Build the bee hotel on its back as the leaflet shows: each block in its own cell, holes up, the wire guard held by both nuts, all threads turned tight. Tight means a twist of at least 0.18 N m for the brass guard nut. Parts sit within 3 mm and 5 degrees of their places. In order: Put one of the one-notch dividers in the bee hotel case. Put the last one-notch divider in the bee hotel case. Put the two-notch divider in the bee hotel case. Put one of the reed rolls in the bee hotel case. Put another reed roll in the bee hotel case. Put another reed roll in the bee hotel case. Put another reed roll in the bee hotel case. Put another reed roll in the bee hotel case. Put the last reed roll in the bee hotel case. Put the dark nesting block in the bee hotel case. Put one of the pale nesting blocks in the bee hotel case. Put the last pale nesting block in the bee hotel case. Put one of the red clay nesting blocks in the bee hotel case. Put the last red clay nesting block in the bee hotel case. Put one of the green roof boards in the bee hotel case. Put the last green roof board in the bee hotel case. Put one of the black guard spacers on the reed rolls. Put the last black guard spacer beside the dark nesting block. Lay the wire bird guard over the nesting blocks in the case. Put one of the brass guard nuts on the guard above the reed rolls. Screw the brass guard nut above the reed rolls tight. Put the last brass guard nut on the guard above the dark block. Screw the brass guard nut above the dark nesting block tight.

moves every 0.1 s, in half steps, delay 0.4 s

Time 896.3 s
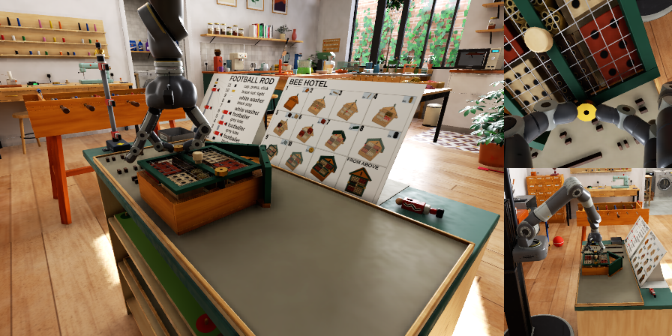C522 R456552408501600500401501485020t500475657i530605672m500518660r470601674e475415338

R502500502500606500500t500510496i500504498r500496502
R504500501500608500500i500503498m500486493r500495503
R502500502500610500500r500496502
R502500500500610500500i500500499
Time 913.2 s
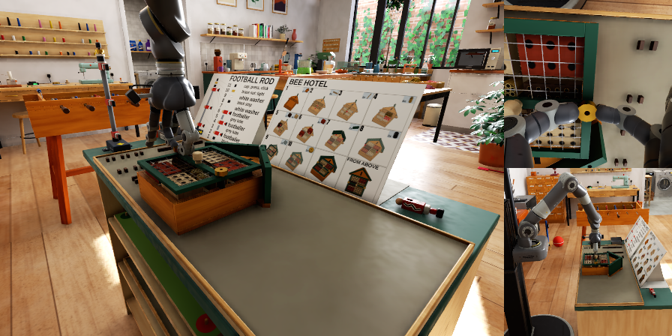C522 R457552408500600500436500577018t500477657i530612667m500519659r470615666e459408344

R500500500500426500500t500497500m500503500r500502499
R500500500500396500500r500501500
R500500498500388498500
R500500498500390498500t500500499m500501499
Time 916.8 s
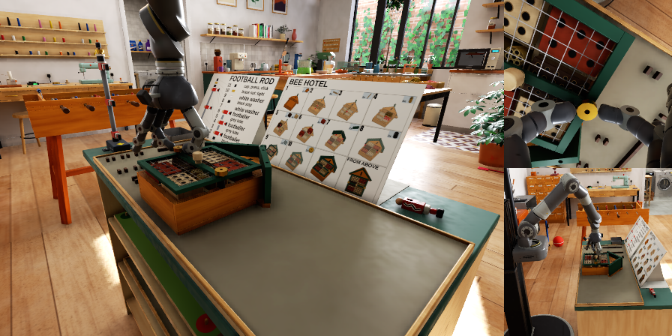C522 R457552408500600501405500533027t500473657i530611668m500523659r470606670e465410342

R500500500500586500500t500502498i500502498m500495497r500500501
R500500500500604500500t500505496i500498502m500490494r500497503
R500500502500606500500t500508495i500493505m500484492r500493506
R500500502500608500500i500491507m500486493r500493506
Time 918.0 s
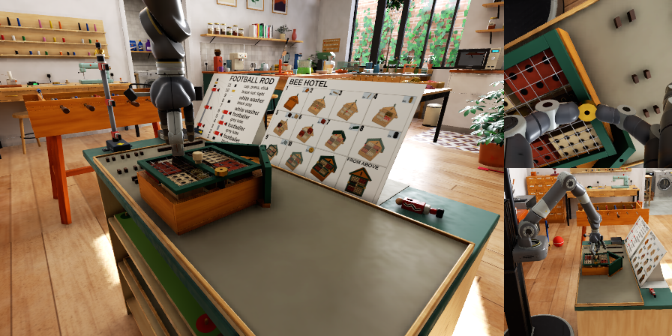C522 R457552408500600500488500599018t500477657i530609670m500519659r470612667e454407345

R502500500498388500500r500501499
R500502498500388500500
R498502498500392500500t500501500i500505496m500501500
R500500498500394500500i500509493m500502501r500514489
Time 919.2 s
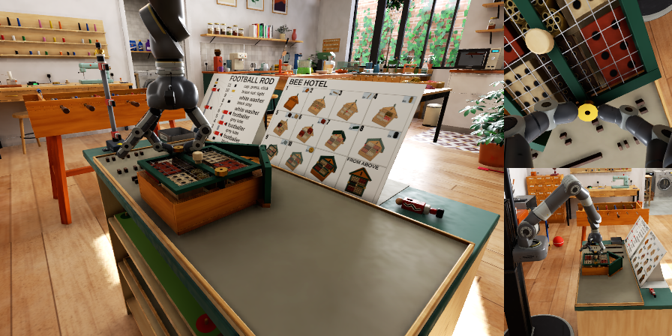C522 R457552408500600500401500484021t500476658i530623658m500521661r470622660e469412340

R502498502500610500500t500510496i500492506m500486493r500492506
R502498502500610500500i500492506r500492506
R502498502500610500500i500492506r500492505
R502498502500592500500i500492505r500493505
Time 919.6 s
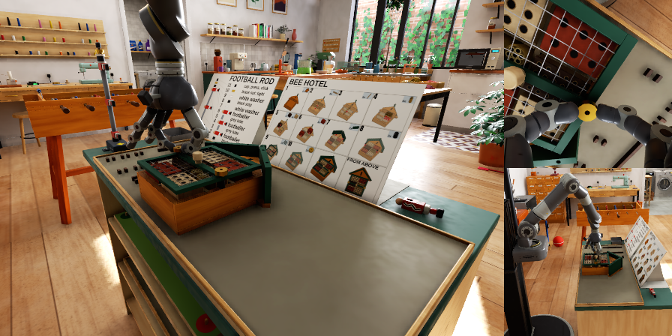C522 R456552408500600500408500539020t500477657i530622659m500520660r470620661e463410342

R500498502502548500500i500492505r500495503
Ri500493504r500495503
R500498502500500500500i500492504r500499501
Rr500498501
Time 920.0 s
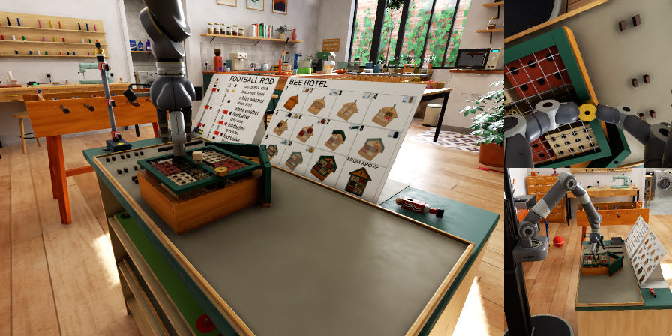C522 R457552408500600500480500598018t500477657i530612667m500519659r470610669e455407345

Ri500494503r500499500
Rt500506497i500499501m500491496r500499500
Rt500501500i500502499m500498500r500502499
R500498500500478500500t500499500i500504498m500501500
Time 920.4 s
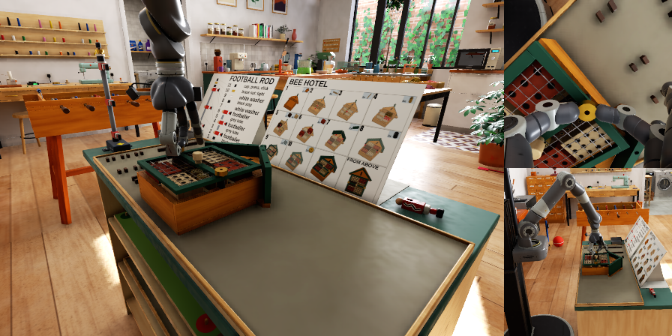C522 R457552408500600501502499600018t500477657i530603673m500519659r470604672e453407345

R500500500500434500500t500498500m500502500
R500500500498400500500t500497499m500503499
R500500500498390500500
R500500500500390500500
R500500498500390500500i500503498m500501500r500502499
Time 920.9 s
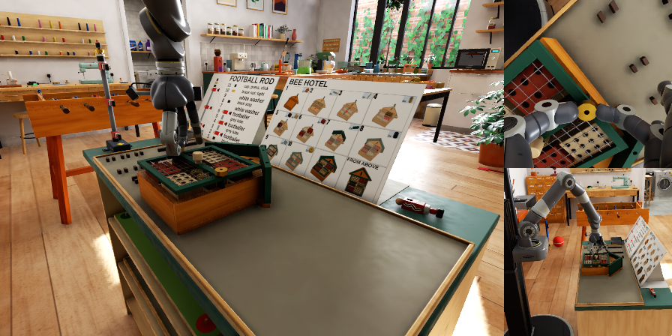C522 R457552409500600501496499600020t500476658i530600674m500520660r470605672e453407345

R500500498500392500500t500501500i500512492m500501500r500511493
R500502498500396500500t500501501i500516489r500514489
R500502498500406500500t500506501i500519486m500496501r500516487
R500500500500446500500e521510493
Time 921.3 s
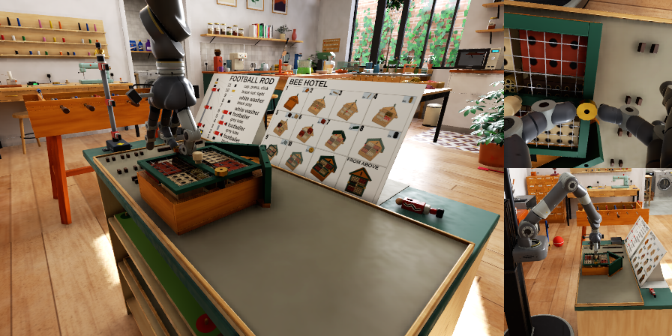C522 R457552409500600500425500566026t500473657i530602673m500522659r470605672e461409343

R500500500500494500500m500495500
R498500500500550500500t500501499i500502498m500497498
R498500500500592500500t500504497i500496504m500491495r500501499
R500500500500606500500t500507495i500493506m500486492r500496503
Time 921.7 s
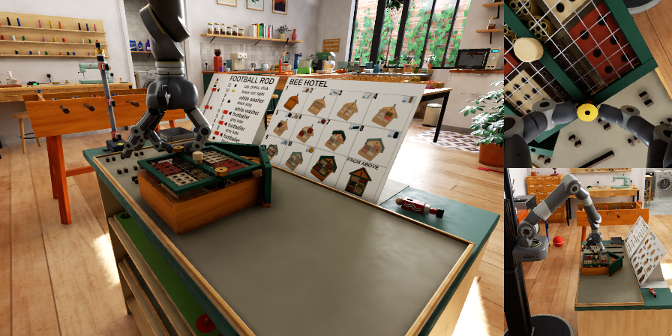C522 R457552408500600500400500492025t500474658i530617663m500522660r470615665e468412341

R500498502500606500500t500509496i500492506m500486493r500493506
R500498502500608500500t500509496i500492506m500486493r500493506
R500498502500610500500i500492506r500495504
R500498502500610500500i500492505r500495503
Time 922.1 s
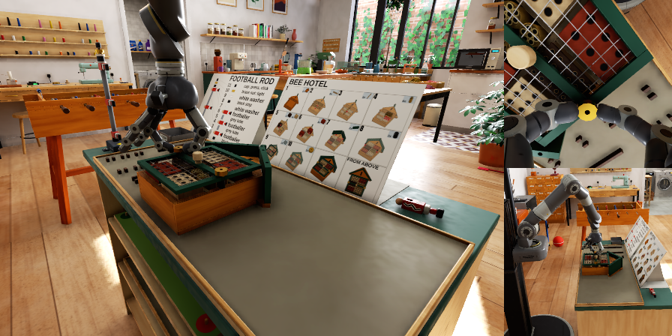C522 R456552408500600500402500522020t500476658i530624658m500520660r470621660e466411341

R502498500500606500500t500508497m500489495r500498502
R500498502500568498500t500503499i500501499m500496499r500501499
R500498502500516498500t500499500i500506496m500501500r500502499
R500498500500458500500t500498500m500502500
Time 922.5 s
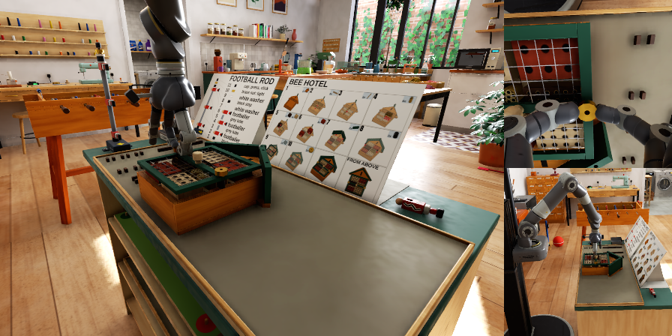C522 R457552409500600500452500588018t500477657i530614666m500519659r470612668e458408344

R500500500500410500500t500497499m500503499r500501499
R500500500500390500500r500501499
R500500500500388500500
R500500498498390500500
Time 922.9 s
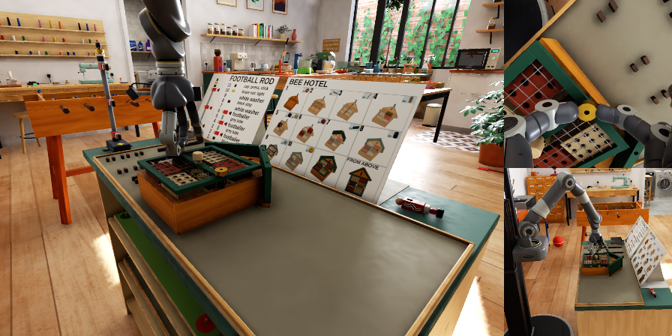C522 R457552409501600500501500600020t500476658i530611667m500519660r470611668e453407346

R500500498498392500500t500501500i500504497m500501500r500507495
R500500498500394500500i500507495m500502501r500510493
R500502498500396500500t500503501i500510492m500500501r500515488
R500500498500428500500t500505501m500496501r500512490e529512491
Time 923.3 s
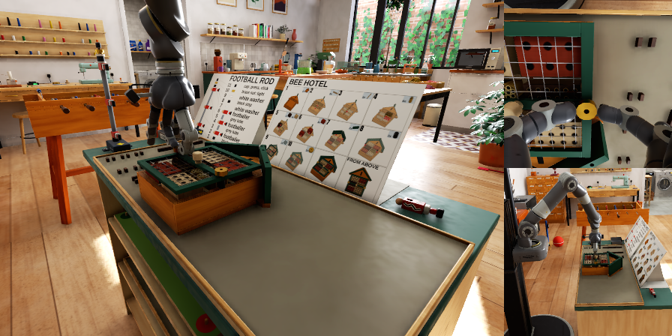C522 R457552409501600500431500572026t500473657i530614665m500522659r470608670e460409343

hold
R500500500500530500500t500499500m500495500
R498500500500578500500t500501499i500500501m500496498r500500499
R498500502500602500500t500505497i500495504m500491495r500497503
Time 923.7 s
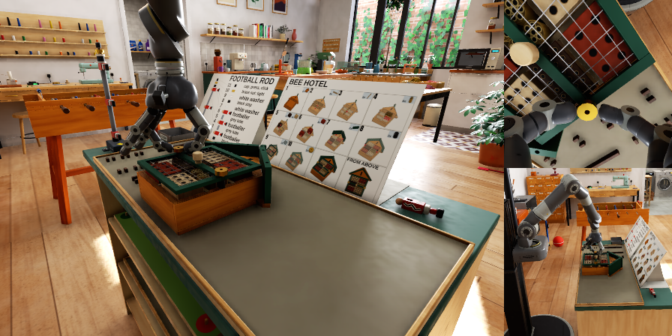C522 R456552408501600500400501497026t500474657i530620661m500523660r470617664e468412341

R500500502500608500500t500510495i500493506m500487492r500493506
R500500502500608500500i500492506m500487493r500492506
R500498502502608500500t500510495i500492506m500486493r500491507
R502498502502610500500t500510496i500492506r500493505
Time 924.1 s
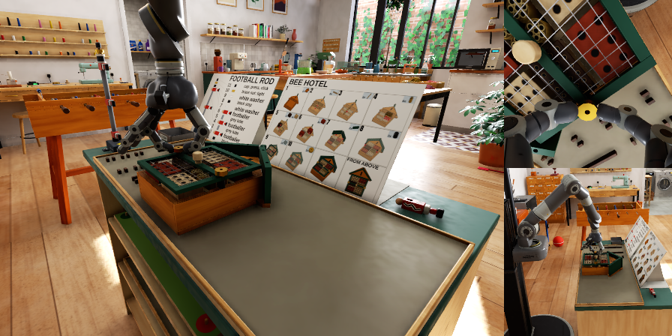C522 R456552408501600500401501513021t500475658i530624657m500520660r470624658e467411341

R502498502500612500500i500492505r500497502
R502498502500586500500i500492505r500499501
R500498502500538500500i500492505
Ri500492505
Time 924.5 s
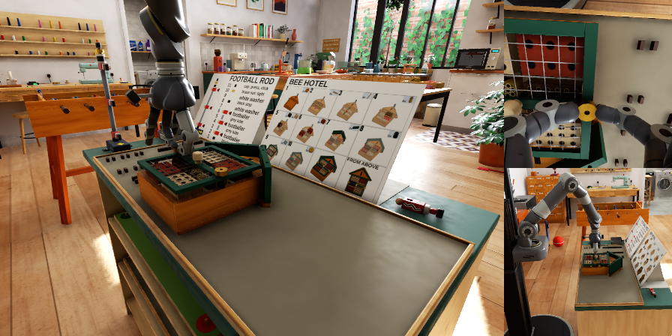C522 R457552408500600500444500583018t500477657i530616664m500519659r470612667e459408344

Ri500492505
Ri500492504
Rt500505498i500498501m500493497
Rt500500499i500505497m500499500
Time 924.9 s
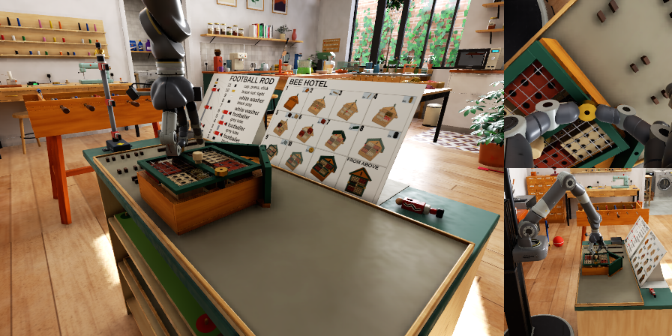C522 R457552408500600500502500600018t500477658i530606670m500519659r470607671e453407346

R500498502500472500500t500498500i500506497m500501500
R500500500500426500500t500497500m500503500
R500500500500396500500
R500500498500388500500
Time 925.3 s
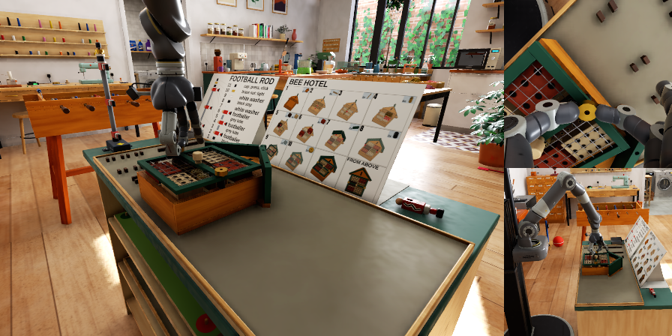C522 R457552408500600500502500600018t500477658i530598675m500519659r470608670e453407346

R500500498500388500500t500499500
R500500498500392500500i500503498m500501500r500502499
R500500498500394500500t500500499i500512493m500502500r500508494
R500502498500394500500t500501500i500515490r500511491
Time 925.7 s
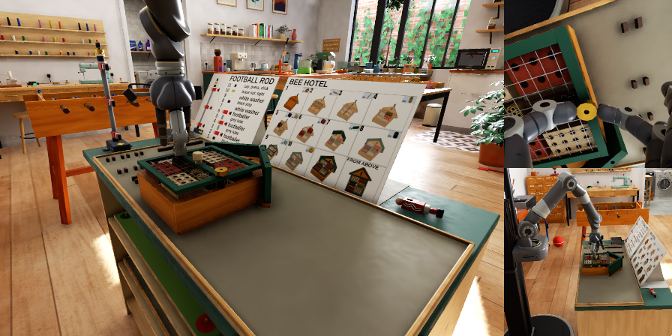C522 R457552409500600500455500589025t500474658i530603672m500521660r470608670e458408344

R500502500500412500500t500506500i500517487m500495500r500515488
R500500500500456500500m500495500
R500500500500506500500m500495500
R500500500500560500500t500500499m500498499
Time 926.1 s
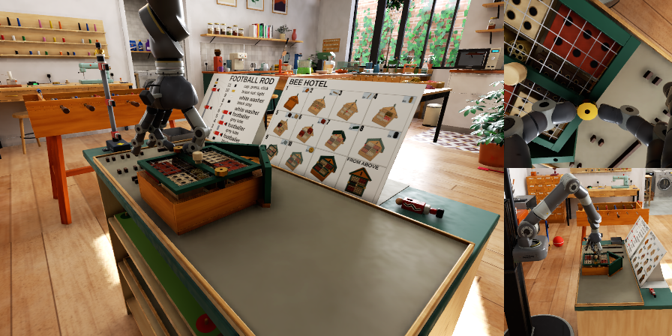C522 R457552408500600500406500535026t500473658i530605671m500522660r470609669e466410341

R498500500500596500500t500503498i500501499m500492496r500499501
R500500500500606500500t500507496i500497503m500487493r500494505
R500498502500606500500t500509496i500493506m500486493r500490508
R500498502500608500500t500510496i500492506m500485493e473492508
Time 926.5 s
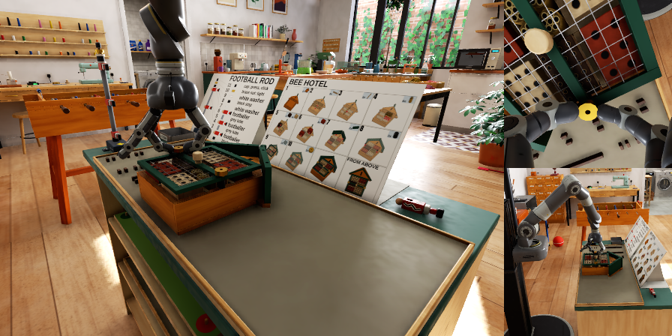C522 R457552408500600501401500489021t500477658i530621660m500521661r470623658e469412340

R502498500500610500500i500492506r500492506
R502498500500612500500i500494505r500492505
R500498502500600500500t500507497m500490495r500495503
R500498502500558500500t500502499i500501499m500497499r500502499
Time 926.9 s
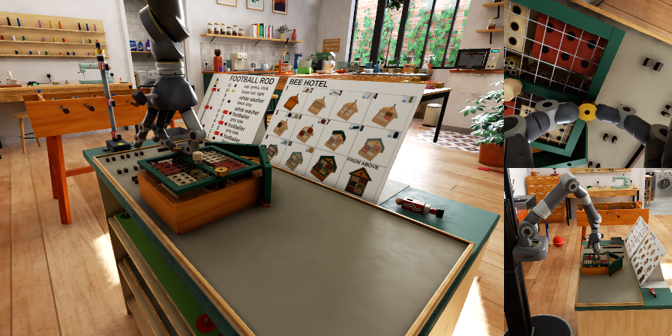C522 R457552408500600500422500562019t500477657i530618663m500519659r470619662e462409343

R500498502500506500500t500499500i500504497m500501500r500506496
R500498502500446500500t500497500m500502500
R500500500500404500500t500497499m500503499
R500500500500388500500t500498499
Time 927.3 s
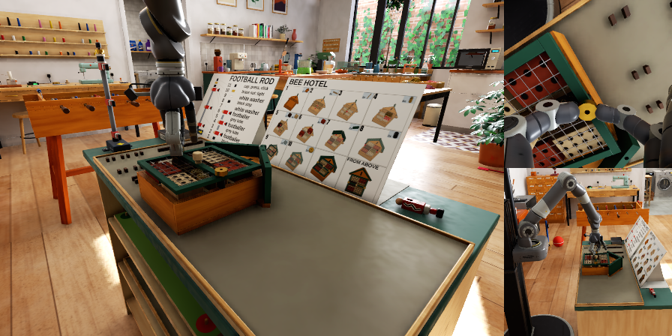C522 R457552408500600500485500599018t500477658i530611668m500519660r470610668e455407345

R500502498500386500500
R500502498500390500500
R500500498500394500500t500501500i500505496m500501500r500505496
R500500498500394500500m500501501r500507494
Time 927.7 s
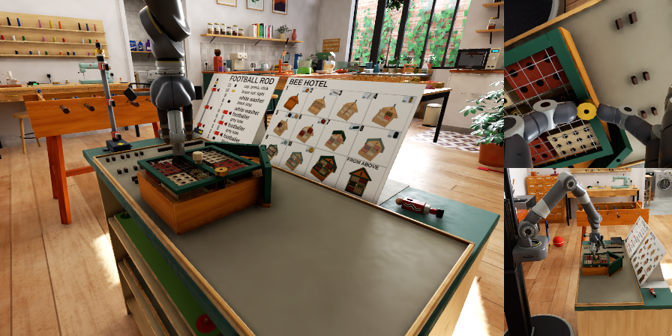C522 R457552409500600500464500593024t500474658i530611668m500521660r470615665e458408344

R500500498500400500500t500505501i500513489m500498501r500509493
R500500500500438500500t500505501m500496501
R500500500500484500500t500505500m500495500
R498500500500540500500t500499500m500499500
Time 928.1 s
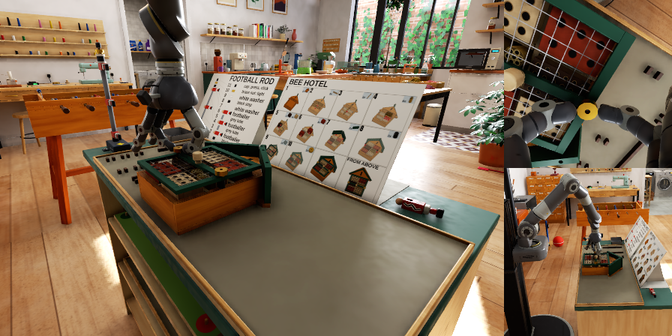C522 R457552408500600500409500542026t500473657i530612668m500523659r470615665e466411341

R498500500500586500500t500502498i500503497m500494497r500498501
R498500502500604500500t500506496i500499501m500489494r500495505
R500500500500606500500t500509495i500495504m500485492r500493506
R502498500500608500500i500493505m500487493r500492506
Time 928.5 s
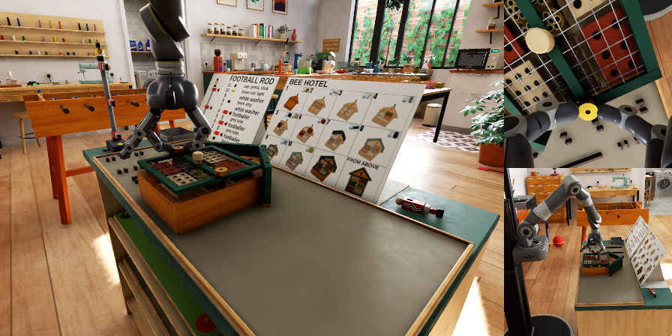C522 R457552408500600501401500485021t500477658i530620661m500521661r470625657e470412340

R502498500500610500500t500510496i500493505m500486493r500492506
R502498502500610500500i500492505r500492506
R500498502500610500500i500492505r500492505
R500498502500576500500i500492505r500492505
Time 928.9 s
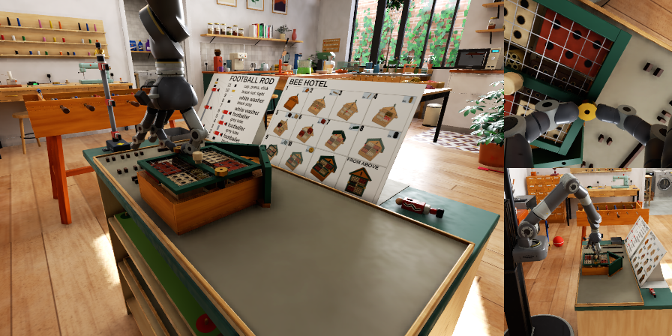C522 R457552408500600500412500547019t500477657i530619662m500519659r470622660e463410342

R500498502502530500500i500492505r500492505
Ri500493504r500492505
Rr500492504
Rt500509496i500498501m500487494r500495502
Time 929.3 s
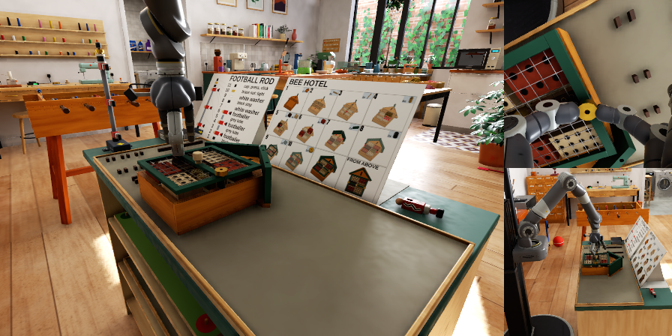C522 R457552408500600500489500599018t500477657i530608669m500519659r470611668e455407345

Rt500504498i500501500m500494497r500501499
R500498502500496500500t500499500i500502499m500501500r500505498
R500498502500462500500t500498500m500502500r500505498
R500500500500416500500t500497500m500503500
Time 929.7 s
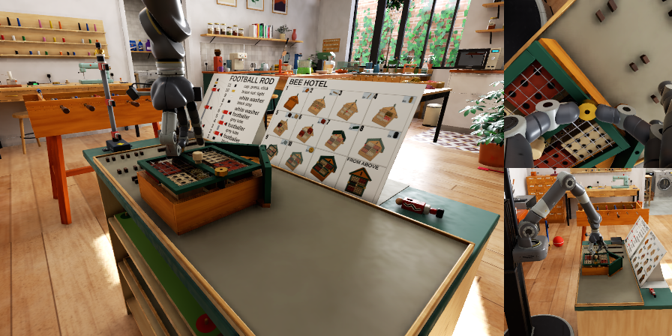C522 R457552408500600500503500600018t500477657i530600674m500519659r470601674e453407345

R500500500500392500500
R500500500500386500500
R498500498498388498500
R498500498500392498500i500507496m500501500r500506496
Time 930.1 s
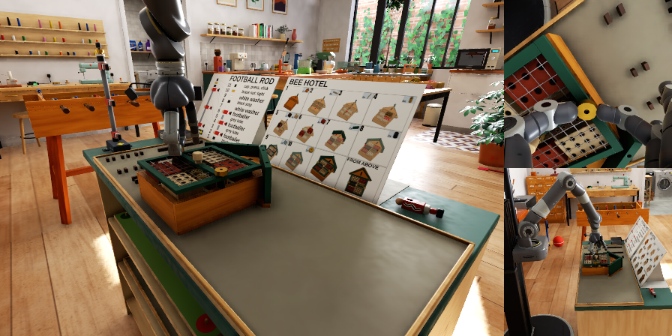C522 R457552409500600501482499598022t500475658i530601674m500521660r470604672e454407345

R500500498500394500500i500514491r500513491
R500500498500394500500i500513491m500501500r500513491
R500500500500420500500t500506500i500517487m500495500r500516488e531514491
R500500500500464500500
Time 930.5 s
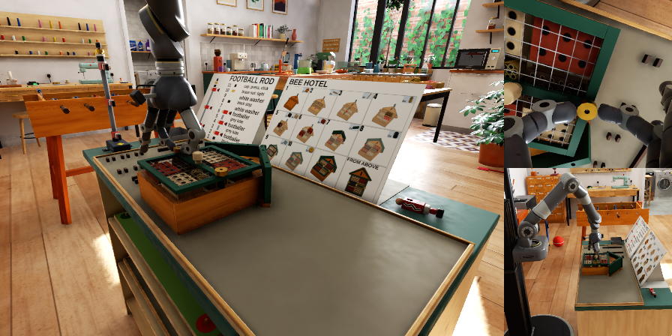C522 R456552409501600500413500550025t500474658i530602674m500522660r470604672e462409342

R500500500500518500500m500495500
R500500500500570500500t500500499m500498499
R498500500500600500500t500503498i500498502m500492496r500497502
R500500500500606500500t500507496i500493506m500486492r500493506
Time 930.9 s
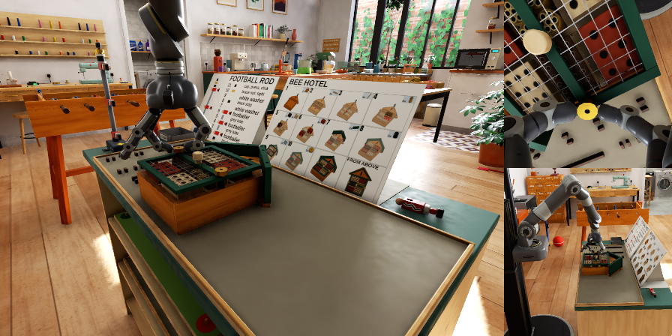C522 R456552408500600501401500485022t500475658i530620661m500521660r470621660e470412340

R500500502500606500500t500509495i500491508m500486492r500490508
R500500502500610502500t500510496i500491507m500485493r500492506
R502498500502612502500i500491507r500494504
R502498500502612500500i500494504
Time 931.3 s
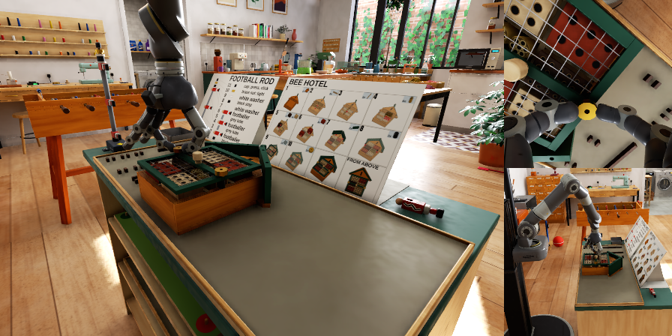C522 R456552408500600501405500530020t500476658i530624658m500520660r470624658e466411341

R500500502500592500500i500497502r500501500
R500500502500548500500
Ri500497502r500503498
Rr500499500
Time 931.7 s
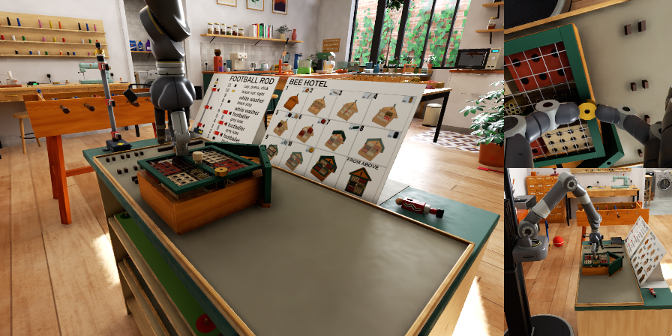C522 R457552409500600501460499592018t500477657i530611668m500519659r470608670e458408344

Rr500497502
Rt500505498i500499500m500491496r500499501
Rt500501500i500501499m500498500r500502499
R500500502500480500500t500499500m500501500
R500500500500436500500t500498500i500502499m500502500
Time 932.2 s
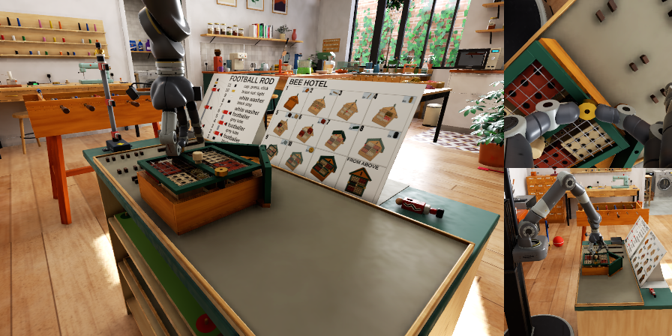C522 R457552408501600501502499600018t500478657i530606671m500519660r470606671e453407345

R498500500500400500500t500497499m500503499
R500500500498388500500
R500502500498388500500m500502499
R500502498500390500500i500502499m500502500r500504497
R500500498500392500500i500509493r500510493
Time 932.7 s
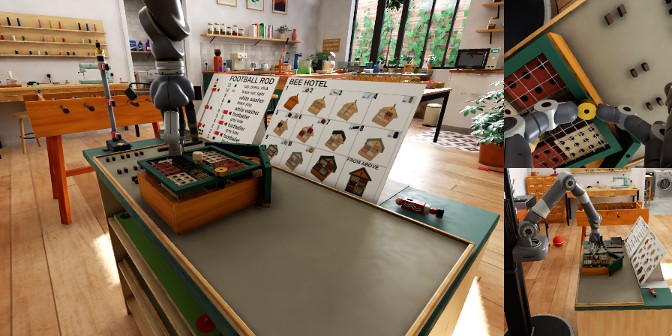C522 R457552409500600501480499598022t500475658i530607670m500520660r470607671e456407344

R500500498500394500500t500500501i500510493r500509493
R500500500500406500500t500505501i500513489m500496500r500517486
R500500500500446500500
R500500500500494500500t500505500m500496500
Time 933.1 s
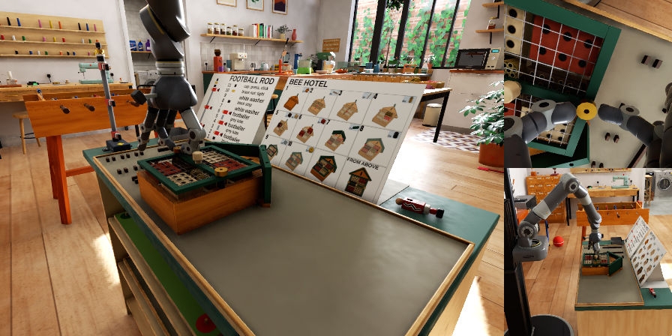C522 R456552409500600500418500557026t500473657i530608670m500523659r470606671e464410342

R500500500500550500500t500499500m500500501r500503497e490494504
R498500500500590500500t500502498i500503497m500494497r500498502
R498500500500606500500t500506497i500499501m500488494r500494505
R500500500500608500500t500509495i500495504m500485492r500493506
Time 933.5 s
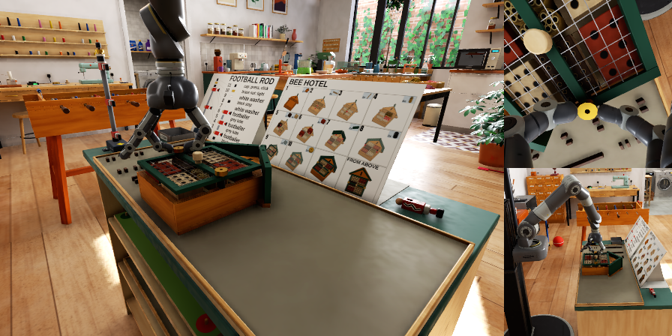C522 R456552408500600500401500487024t500475658i530617663m500522660r470619662e470412340

R500498500500608500500i500493505m500487493r500492506
R502498500500610500500t500510496i500493505m500486493r500492506
R502498500500612500500i500493505r500492506
R500498500500606500500i500492505r500492505
